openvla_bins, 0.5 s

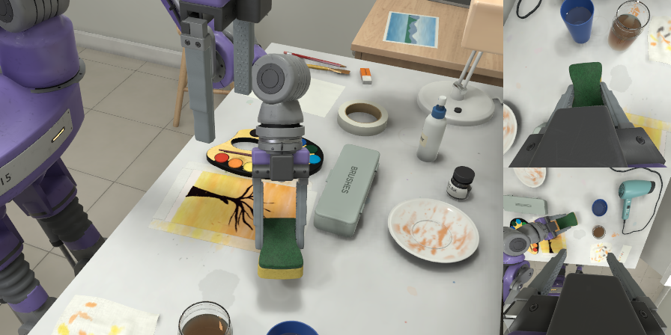R -26 -63 517, -1 76 65, -38 60 -71, 80. L 42 109 776, 0 98 18, -100 0 -1, 48. Camera 1416, 1 -76 -65

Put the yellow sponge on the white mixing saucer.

128 128 128 128 128 128 255 189 112 147 130 92 97 149
